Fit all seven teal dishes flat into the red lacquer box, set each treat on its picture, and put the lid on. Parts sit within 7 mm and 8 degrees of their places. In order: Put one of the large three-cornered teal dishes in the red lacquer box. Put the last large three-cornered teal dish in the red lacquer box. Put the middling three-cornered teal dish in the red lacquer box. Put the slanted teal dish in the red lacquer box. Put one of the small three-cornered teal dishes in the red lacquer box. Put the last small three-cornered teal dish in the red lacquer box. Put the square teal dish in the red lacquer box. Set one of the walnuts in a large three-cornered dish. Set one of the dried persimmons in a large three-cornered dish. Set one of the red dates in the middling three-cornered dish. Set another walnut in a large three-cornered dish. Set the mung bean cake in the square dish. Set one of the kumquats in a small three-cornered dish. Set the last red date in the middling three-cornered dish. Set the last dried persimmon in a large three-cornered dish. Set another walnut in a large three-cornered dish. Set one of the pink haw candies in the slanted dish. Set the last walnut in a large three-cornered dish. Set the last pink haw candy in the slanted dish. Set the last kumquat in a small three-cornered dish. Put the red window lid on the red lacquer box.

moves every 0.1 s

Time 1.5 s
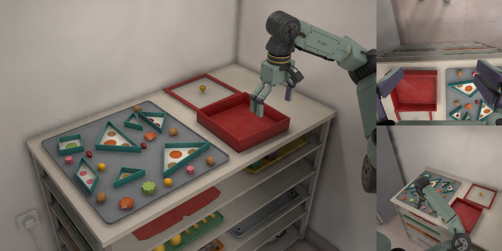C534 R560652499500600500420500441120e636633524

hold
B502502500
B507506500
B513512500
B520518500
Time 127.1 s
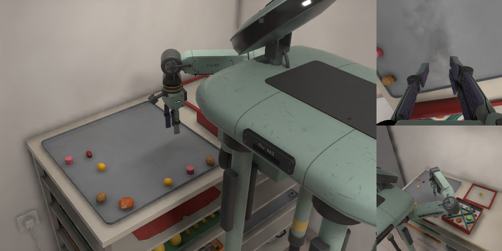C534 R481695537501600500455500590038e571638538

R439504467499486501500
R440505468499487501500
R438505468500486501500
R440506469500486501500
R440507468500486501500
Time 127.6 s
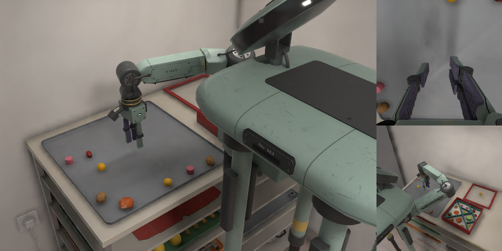C534 R449698519501600500434501575038e535637545

R446508472500488501500
R453507476500490501500
R463506481500492501500
R471506485500493501500
R481506491500496501500
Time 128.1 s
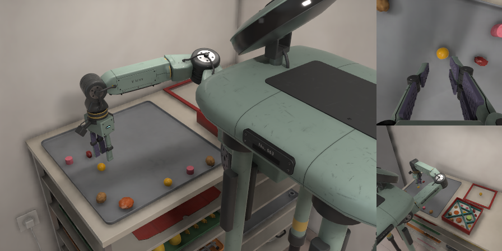C534 R426702506501600500422501562038e509640541

R490505496500498501500
R496502498
hold
hold
R500500501
hold
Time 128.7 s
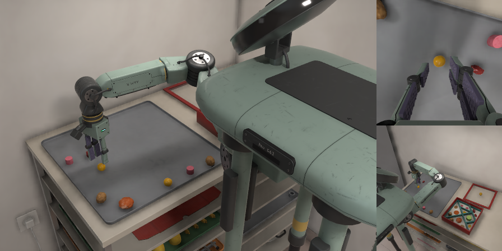C534 R424703505500600500420500561038e507641541

hold
R500507500500501500500
R500513500500502500500
R500516499500502500500
R500515499
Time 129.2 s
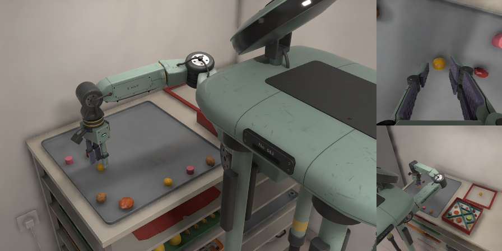C534 R424707505500600500422500562038e506642541

R500511500
R500505500
R500502500
hold
hold
R500500500500500500484
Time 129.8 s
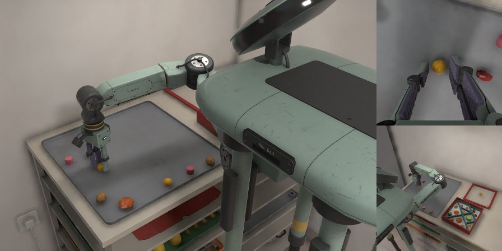C534 R424710505500600500422500562038e506644541

hold
hold
hold
hold
hold
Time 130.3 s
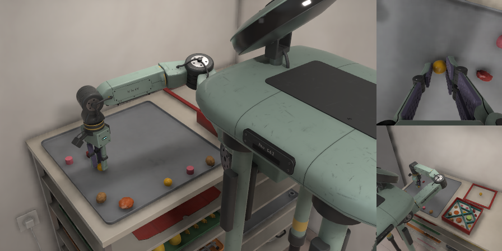C534 R424710505500600500422500562025e506644541

hold
hold
R502494501500501500500
R505487503500503500500
R513482508501507500500
R521480514501511500500
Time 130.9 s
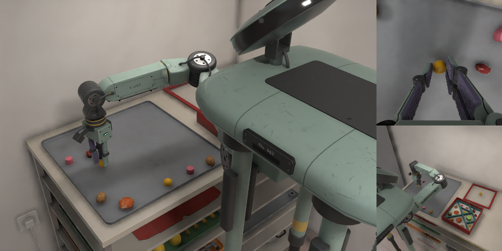C534 R426706506500600500425500566024e509641542

R531481519501516500500
R539482524501520500500e544490505
R547484529502525500500e552502508
R551485532502527499500e555503505
R554488534502528499500
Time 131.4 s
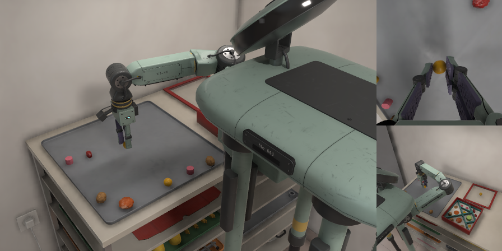C534 R448696520500600503456497590024e534638545

R554490533502528499500
R553491533502528498500
R554493534502528498500
R555494534501529498500
R554495534501529498500
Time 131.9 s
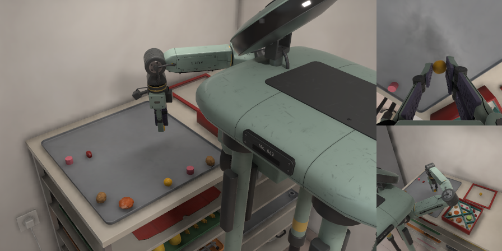C534 R473692536503600506501494600024e564634539

R555497535501529497500
R555498534501528497500
R555499533501528497500
R556500534501529497500
R554502534501528497500
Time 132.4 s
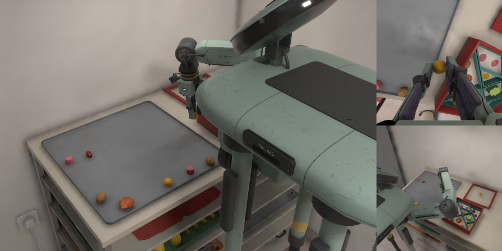C534 R505691557510599503556492583024e585632527

R554504534501529497500
R554506533501529497500
R553508533501528497500
R547511529500524497500
R541514525500521497500
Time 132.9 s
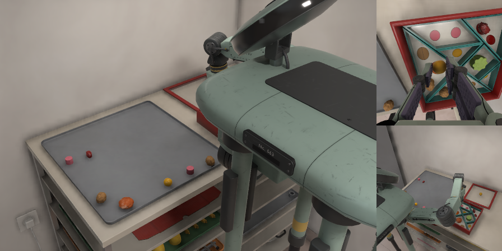C534 R530694573515599498587488548024e594633520

R529516518500515498500
R519517512501510499500
R510514507501506499500
R505510503
R501505501
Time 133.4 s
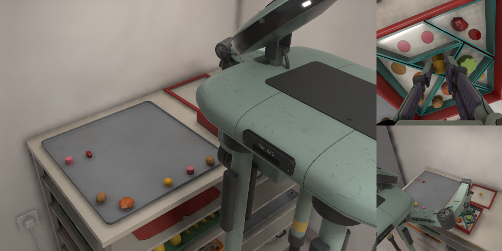C534 R543702580516599494595486528024e596636520

hold
hold
hold
R500502500
R500505500
R501506500
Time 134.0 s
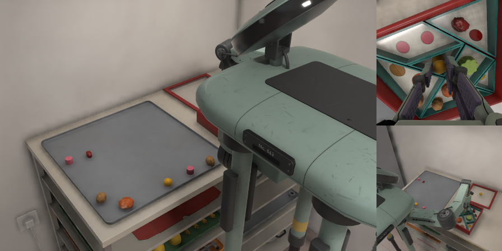C534 R543703580516599495595486528024e596637520

R500506500
R500506500
R500506500
R500505500
R500503500
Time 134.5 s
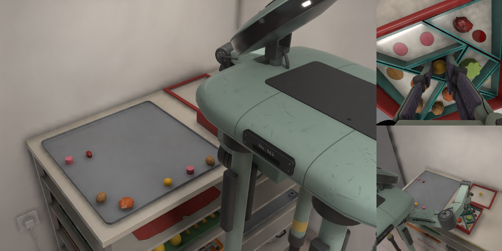C534 R543707580516598495595486528024e597638520

hold
hold
R500501500500500500505
hold
hold
hold
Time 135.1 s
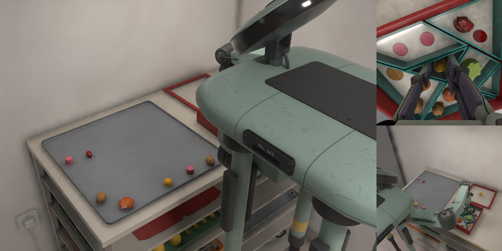C534 R543707580517598495595486528029e597638520

hold
hold
R500491501
R497482500500499501514
R487477495500496501500
R475478489500492501500
